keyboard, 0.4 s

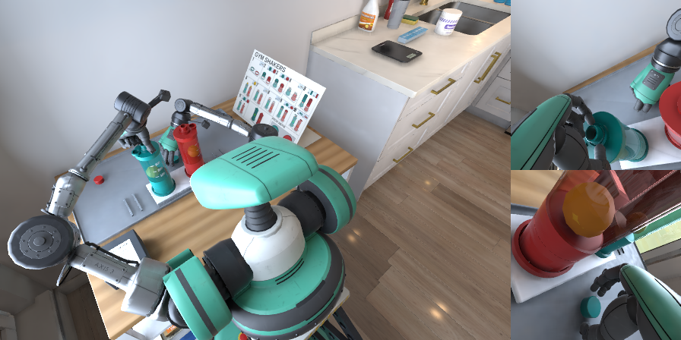R -344 762 735, -22 97 9, -38 0 -93, 49, tips 15 15 124, 23 78 126, 6 79 126, -10 40 66, -21 39 60. L -358 567 587, 8 100 -4, 79 -9 -60, 20, tips 17 -22 107, 18 -69 107, 6 -45 64, -10 -42 57, -22 -41 52. Base. Camera 786, -1 75 66, 100 2 0

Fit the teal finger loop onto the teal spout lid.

R> x19 thumb 0 12 1 index 0 -12 0 middle 0 -12 0 L> x1 thumb 2 2 2 index -1 -4 1
